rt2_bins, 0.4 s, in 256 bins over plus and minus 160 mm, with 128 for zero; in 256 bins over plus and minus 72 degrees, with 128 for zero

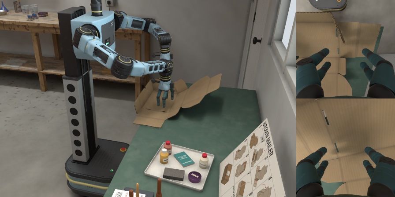R 487 -81 820, 4 0 -100, 27 96 1, 86, tips 19 -51 131, 19 51 131, -19 52 131, -19 -53 131. L 436 184 894, 10 -1 -100, 4 100 0, 74, tips 19 45 132, 19 -45 131, -19 -45 131, -19 45 131. Base. Camera 768 -1582 1619, -22 86 -46, 97 25 1

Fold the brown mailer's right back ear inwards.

0 146 54 143 128 130 89 146 128 144 127 128 105 126 128 104 126 128 151 126 156 63 111 128 131 128 86 128 128 128 128 128 128 128 128 128 128 128 128 128 128 128
